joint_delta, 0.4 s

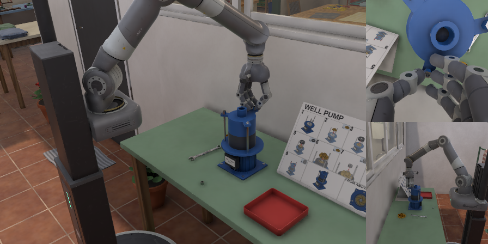R joints 40 34 23 96 -33 62 -139, 585 -224 264, 0 0 -100, -36 93 0, 9, tips 0 -15 175, 30 13 177, 0 16 178, -30 9 176. Torso joints 838. Camera -330 -1245 891, 44 78 -45, 85 -53 -8

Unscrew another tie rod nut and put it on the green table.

R470490460500530500669506t500496500i500504500m500504500r500504500
